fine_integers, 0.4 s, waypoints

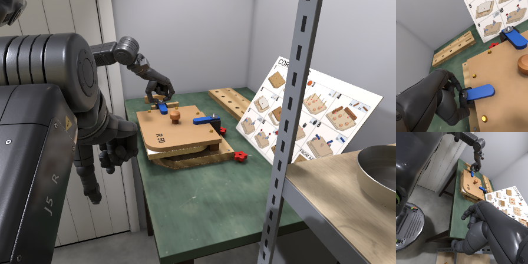R 241 -180 224, 0 0 -100, 34 94 0, 35, tips 15 12 124, 15 81 125, 6 43 75, -10 40 67, -21 39 59. L 442 409 98, -1 -3 -100, -97 -25 2, 8, tips 17 -31 106, 18 -63 107, 6 -45 64, -10 -42 58, -21 -41 52. Base. Camera 271 -555 492, 28 84 -47, 95 -31 1
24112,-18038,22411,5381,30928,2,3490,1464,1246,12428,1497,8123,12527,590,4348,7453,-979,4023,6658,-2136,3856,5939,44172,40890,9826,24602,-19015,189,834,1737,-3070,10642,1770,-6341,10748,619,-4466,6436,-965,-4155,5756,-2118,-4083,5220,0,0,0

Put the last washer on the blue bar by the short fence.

24089,-18027,22416,5381,30932,-9,3466,1477,1242,12425,1501,8124,12525,588,4349,7463,-984,4064,6639,-2080,3786,5945,44170,40966,9356,24602,-19010,190,0,1751,-3362,10509,1816,-6030,10617,621,-4474,6437,-973,-4172,5735,-2084,-4086,5214,-1,-5,-2
